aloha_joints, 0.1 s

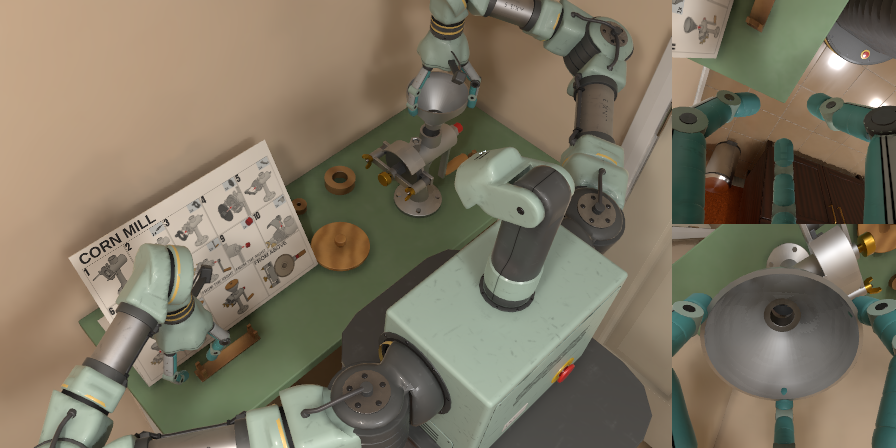R joints 103 60 -81 102 -133 139 140, 456 -362 311, 0 -1 -100, 86 50 0, 115, tips 0 -68 147, 55 32 147, -56 33 147. L joints 84 66 -74 132 -127 124 -99, 357 300 210, -1 0 -100, -52 -85 1, 45, tips 0 30 146, 26 -15 147, -26 -15 147. Torso joints 384. Base. Camera -187 478 1227, 46 -41 -79, -67 -75 0
[1.468, 1.150, -1.287, 2.296, -2.225, 2.164, -1.726, 0.31, 0.000, 0.030, 0.146, 0.026, -0.015, 0.147, -0.026, -0.015, 0.147, 1.793, 1.054, -1.416, 1.777, -2.319, 2.418, 2.450, 0.81, 0.000, -0.068, 0.147, 0.055, 0.032, 0.147, -0.056, 0.033, 0.147, 0.384, 0.000, 0.000, 0.000]

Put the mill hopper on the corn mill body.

[1.468, 1.151, -1.287, 2.296, -2.225, 2.164, -1.726, 0.31, 0.000, 0.030, 0.146, 0.027, -0.016, 0.147, -0.026, -0.016, 0.147, 1.769, 1.058, -1.403, 1.779, -2.311, 2.399, 2.461, 0.70, 0.000, -0.053, 0.148, 0.035, 0.021, 0.147, -0.036, 0.019, 0.147, 0.384, 0.000, 0.000, 0.000]
